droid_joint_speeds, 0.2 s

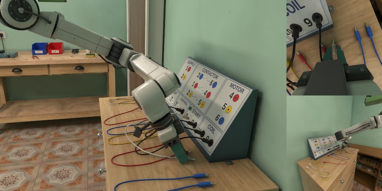R joints -25 66 100 100 -37 -74 -71, 804 -239 19, 48 -11 -87, -22 -98 0, 20. Torso joints 592. Base. Camera 544 -863 451, 20 92 -33, 98 -21 1

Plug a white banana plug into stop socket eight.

[0.00, 0.00, 0.00, 0.00, 0.00, 0.00, 0.00, 1.00, 0.000, 0.000, 0.000, 0.00]
